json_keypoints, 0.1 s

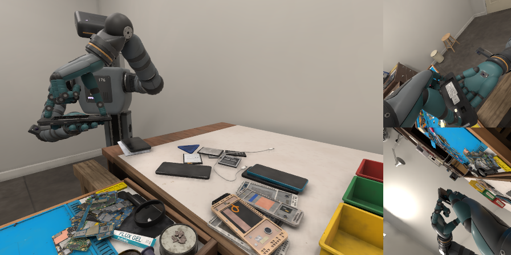R 544 127 232, 41 27 87, 68 55 -49, 30, tips 57 103 74, 27 144 97, 5 153 102, -18 145 97, -40 124 84. L 570 155 195, 2 -2 -100, -44 90 -3, 69, tips 15 10 124, 15 -104 124, 6 -44 74, -10 -40 66, -21 -39 60. Camera 1017 419 269, -97 2 -24, 2 100 1
{"right": {"points": [495.5, 93.9, 127.1, 527.1, 113.2, 244.0, 561.3, 140.6, 219.4], "thumb": [56.7, 103.2, 74.1], "index": [27.1, 143.6, 97.0], "middle": [4.5, 153.3, 102.0], "ring": [-17.7, 145.0, 97.4], "little": [-40.0, 124.2, 83.8]}, "left": {"points": [567.4, 157.5, 315.2, 549.8, 195.0, 194.1, 589.3, 115.1, 196.4], "thumb": [15.2, 10.5, 123.5], "index": [15.4, -103.6, 124.4], "middle": [6.1, -43.8, 73.9], "ring": [-9.7, -40.3, 65.7], "little": [-21.3, -39.3, 59.5]}}

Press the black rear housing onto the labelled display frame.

{"right": {"points": [495.1, 94.4, 129.6, 526.5, 113.4, 246.7, 561.2, 141.2, 221.8], "thumb": [59.0, 102.5, 74.9], "index": [27.2, 143.2, 97.3], "middle": [4.7, 153.3, 101.9], "ring": [-17.7, 144.7, 97.8], "little": [-40.0, 124.3, 84.0]}, "left": {"points": [567.8, 157.1, 311.7, 549.8, 194.1, 190.5, 589.9, 114.9, 192.9], "thumb": [15.4, 10.5, 123.5], "index": [15.4, -103.6, 124.8], "middle": [6.2, -43.9, 73.4], "ring": [-9.7, -40.3, 65.4], "little": [-21.1, -39.4, 59.5]}}
